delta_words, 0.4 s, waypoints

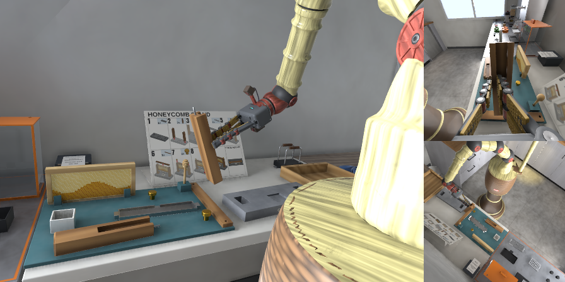R 26 191 785, -76 51 -40, -46 0 89, 12. Base. Camera 1272, 2 24 97, 100 -7 0

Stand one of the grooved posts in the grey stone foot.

R right 133 down 43 away 37 tipnear 9 ccw 1 tipleft 17 close 12 B500500500
